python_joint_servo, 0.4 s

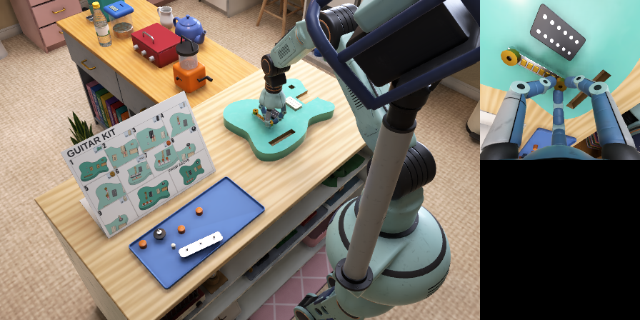R joints 13 44 94 1 38 166, 528 -121 74, 1 0 -100, -100 0 -1, 16, tips 0 -15 146, 13 10 146, -15 5 146. Torso joints 321. Base. Camera -225 743 1105, 49 -47 -74, -68 -73 1
arm.servo_j([0.223, 0.766, 1.641, 0.024, 0.661, 2.899])
arm.gripper.move(0.016)
arm.move_thumb(0.000, -0.015, 0.146)
arm.move_index(0.013, 0.010, 0.146)
arm.move_middle(-0.015, 0.005, 0.146)
torso.move(0.321)
base.move(0.000, 0.000, 0.000)

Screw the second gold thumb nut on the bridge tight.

arm.servo_j([0.222, 0.764, 1.640, 0.026, 0.664, 2.747])
arm.gripper.move(0.018)
arm.move_thumb(0.000, -0.018, 0.146)
arm.move_index(0.015, 0.010, 0.146)
arm.move_middle(-0.017, 0.006, 0.146)
